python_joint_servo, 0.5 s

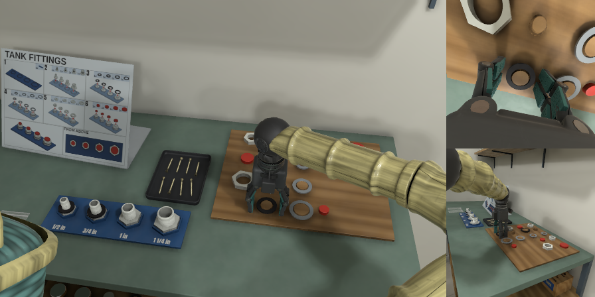R joints 121 53 57 113 -76 -76 54, 680 -265 28, 0 0 -100, -2 -100 0, 67. Torso joints 510. Base. Camera -39 -262 869, 73 11 -67, 14 -99 -1
arm.servo_j([2.116, 0.926, 0.987, 1.976, -1.326, -1.324, 0.942])
arm.gripper.move(0.067)
torso.move(0.510)
base.move(0.000, 0.000, 0.000)

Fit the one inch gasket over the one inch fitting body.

arm.servo_j([2.116, 0.926, 0.987, 1.975, -1.325, -1.325, 0.940])
arm.gripper.move(0.050)
